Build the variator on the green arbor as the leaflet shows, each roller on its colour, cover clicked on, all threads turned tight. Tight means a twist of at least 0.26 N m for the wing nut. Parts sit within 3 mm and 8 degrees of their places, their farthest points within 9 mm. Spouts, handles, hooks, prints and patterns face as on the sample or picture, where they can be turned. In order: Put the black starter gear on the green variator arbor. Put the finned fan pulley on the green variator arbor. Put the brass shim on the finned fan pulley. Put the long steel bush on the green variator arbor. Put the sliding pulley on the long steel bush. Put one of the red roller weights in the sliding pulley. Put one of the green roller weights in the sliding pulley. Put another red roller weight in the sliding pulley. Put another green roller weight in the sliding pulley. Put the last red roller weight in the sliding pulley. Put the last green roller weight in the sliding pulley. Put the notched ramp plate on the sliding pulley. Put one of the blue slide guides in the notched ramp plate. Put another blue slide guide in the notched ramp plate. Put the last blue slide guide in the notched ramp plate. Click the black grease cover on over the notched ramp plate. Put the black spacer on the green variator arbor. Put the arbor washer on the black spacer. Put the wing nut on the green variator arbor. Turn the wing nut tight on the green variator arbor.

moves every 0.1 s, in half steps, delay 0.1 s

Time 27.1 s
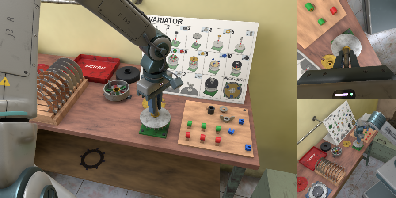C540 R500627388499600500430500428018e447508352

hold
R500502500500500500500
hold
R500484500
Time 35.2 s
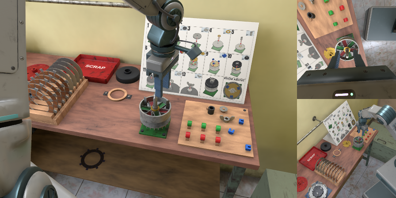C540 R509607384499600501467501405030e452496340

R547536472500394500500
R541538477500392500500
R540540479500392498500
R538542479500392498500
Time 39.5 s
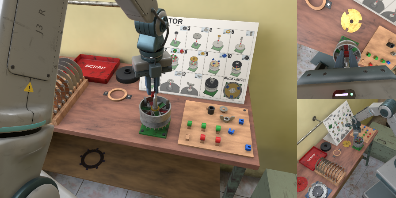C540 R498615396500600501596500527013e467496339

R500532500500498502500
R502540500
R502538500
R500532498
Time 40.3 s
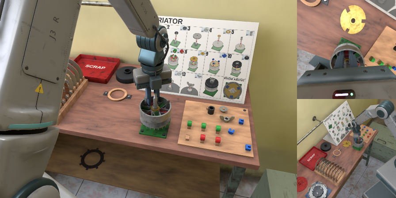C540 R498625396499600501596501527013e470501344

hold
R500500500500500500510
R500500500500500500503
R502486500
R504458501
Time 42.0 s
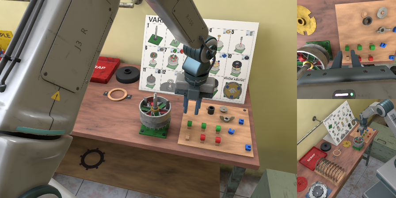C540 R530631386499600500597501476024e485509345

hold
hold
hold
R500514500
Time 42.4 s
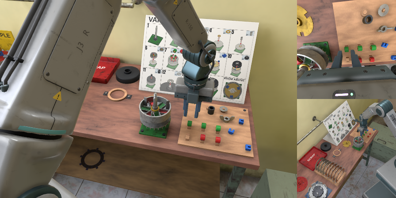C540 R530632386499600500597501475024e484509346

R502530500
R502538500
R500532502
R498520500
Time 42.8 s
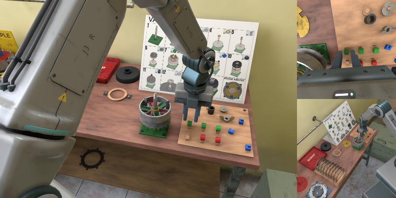C540 R530638386499600500597501475024e487513348

R500510500502500500483
R500506500
hold
hold
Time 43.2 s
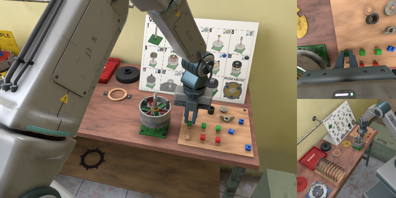C540 R530639387499600501597501475013e487513348

R502480500
R502452500
R498428500500504500500
R492418501498510500500
R473406507498530502500
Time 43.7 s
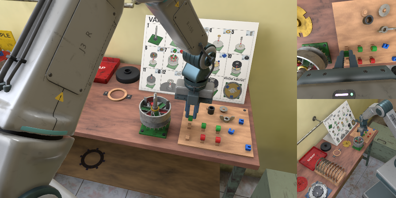C540 R530629387500600501596501474013e483506344

R449402514500550502500
R416424524500560500500e412460489
R399460533500558500500
R409498529498544500500
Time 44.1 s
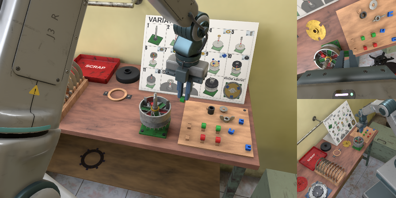C540 R517612390499600501582501443013e467498341

R438520520500526500500
R469522508500512500500
hold
hold
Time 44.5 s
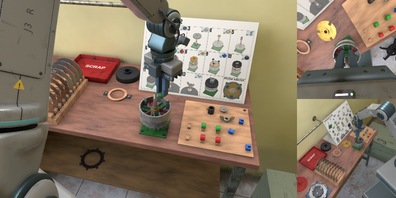C540 R505615394500600500571501429013e462499343

hold
hold
hold
R500516500
R502532500
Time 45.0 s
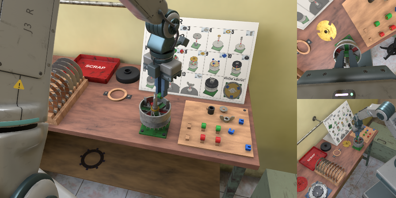C540 R506615394499600501571501429013e462499343

R502540500
R500538500
R500532500
R500526500
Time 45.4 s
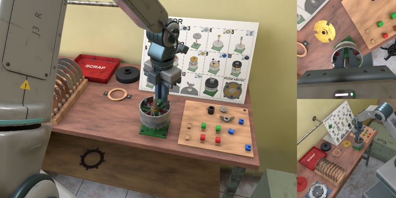C540 R506623394499600501571501429013e464503346

R500514500
hold
hold
hold
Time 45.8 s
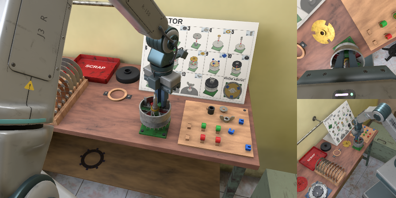C540 R506625394499600501571501429013e464504347

R500500500500500502510
R500500500500500502503
R502494500
R498470500
R496444502
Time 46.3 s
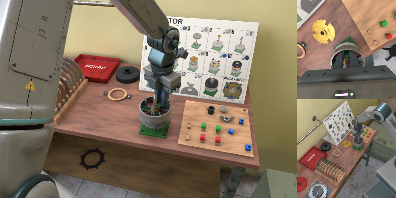C540 R506624394498600501571501429016e464502346

R502438500
R515452490500498500508
R544478466498486500500
R574500443500472500500
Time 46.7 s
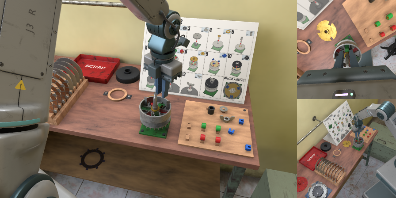C540 R507613393499600501572501431024e465497341

R592522428500460500500e563500484
R597536424500452500500
R594552426500450500500
R586562431500454498500
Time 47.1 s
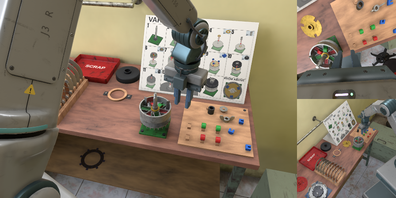C540 R526618378499600501589501455024e480499338

R562564450500466498500
R535558472500480500500
R515536490
R504514498
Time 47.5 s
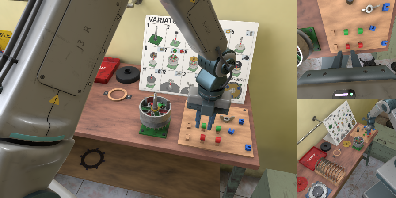C540 R538631369499600501597501474024e492505338

hold
hold
R500516500
R500530500500498498500
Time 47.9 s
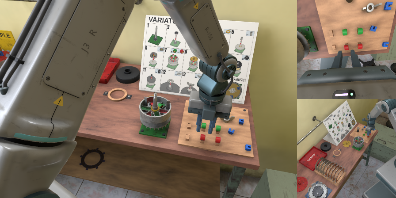C540 R538632369499600501597501474024e492505338

R500538500
R500532500
R500522500
R500512500500500500483
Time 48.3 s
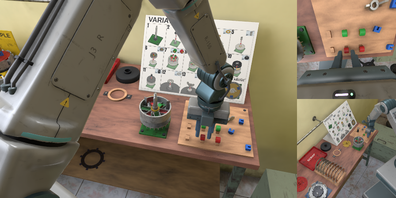C540 R538639369500600501597500475024e494509340

hold
R500502498
hold
hold
R494478497500502500500
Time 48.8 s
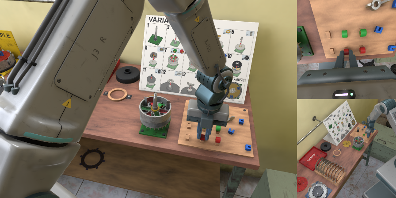C540 R537640369500600501597500475013e494509341

R481452496500506500500
R453428498500516500500
R427422499500526500500
R410424505500534500500
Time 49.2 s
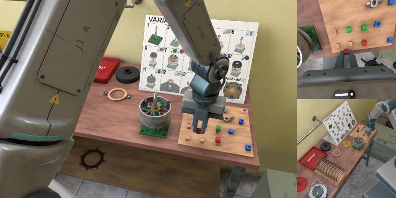C540 R529627369500600501594500465013e484499336

R403430514500540502500e403452480
R400440526498542502500e406462485
R400448538498540500500e414472486
R407462548500536500500e427484495
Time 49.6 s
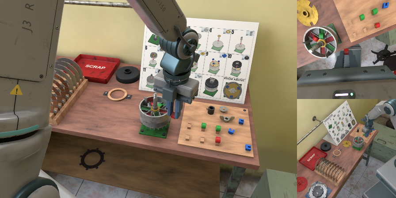C540 R508614373500600500580500440013e465491332

R416480553500530500500
R441504546500520502500
R465524530500510502500
R488520514
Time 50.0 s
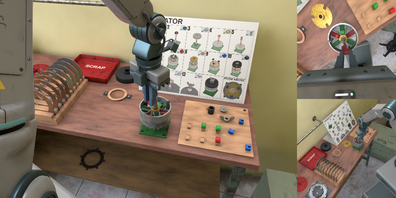C540 R495614382499600500570501428013e456492335

R497508504
hold
hold
R500518500
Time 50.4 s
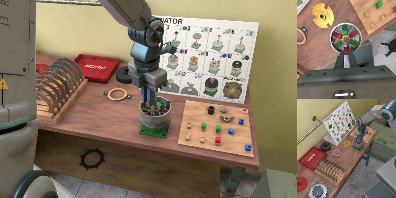C540 R495615383499600500569501428013e456492336

R500534500
R502540500
R502536500
R500530498
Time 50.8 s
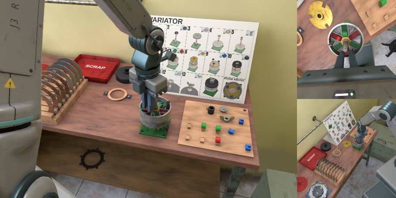C540 R495622383499600500569501428013e458496340

R500526500500502498500
R500514500
R500504500500500500500
hold
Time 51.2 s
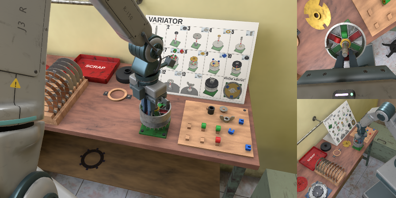C540 R495625383500600500569500428013e459497342

hold
R500500500500500500510
R500500500500500500503
R500496500
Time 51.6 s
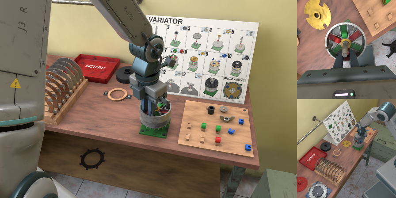C540 R495625383499600500569501428016e459497342

R498474502
R497450504
R496444499
R499454490
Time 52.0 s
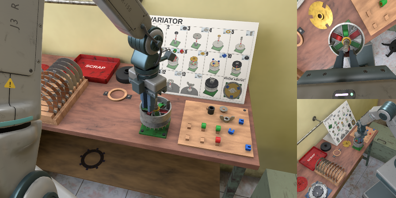C540 R494617383499600500569501428016e457493337

R508472467500494500500
R522486447500488500500
R544498450500484500500
R566506476500480500508
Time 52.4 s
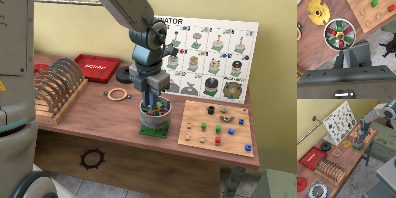C540 R499614375500600501574501433016e460489331

R586516510498472500500
R601524532498464500500
R607532537500460500500e570552544
R609538531502460500500
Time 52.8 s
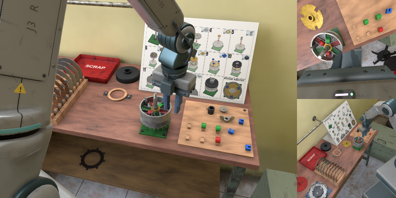C540 R519618379499600500588501452024e473497338

R605544517500464500500
R600550508500470498500
R575550501502480498500
R546544498502488500500
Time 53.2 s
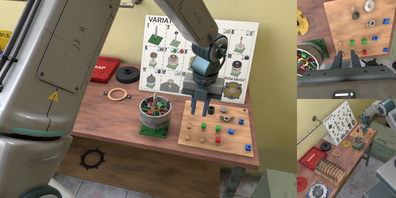C540 R538628382499600500596501472024e488508343

R520526500
hold
hold
hold
